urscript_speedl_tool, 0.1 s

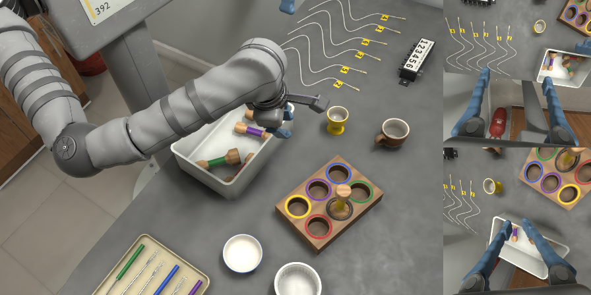R 33 700 520, 17 95 27, -20 30 -93, 24. L 101 552 765, 0 100 0, -62 0 -78, 124. Camera 860, -12 82 56, 99 14 0

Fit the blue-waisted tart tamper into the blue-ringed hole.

speedl(in_tool([-0.096, -0.085, 0.057, -0.02, -0.41, 0.58]), a=5) # right
rq_move(207) # right
speedl(in_tool([0.000, 0.000, 0.000, 0.00, 0.00, 0.00]), a=5) # left
rq_move(0) # left
